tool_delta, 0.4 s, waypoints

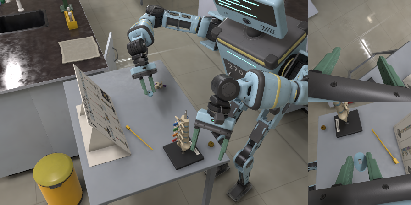R -40 866 1024, 26 74 -62, -92 0 -39, 27. L 149 729 568, -23 87 -45, -90 -1 44, 78. Base. Camera 1057, -2 67 74, 100 2 0

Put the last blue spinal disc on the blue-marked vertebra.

R643472539500501499474 L500500500
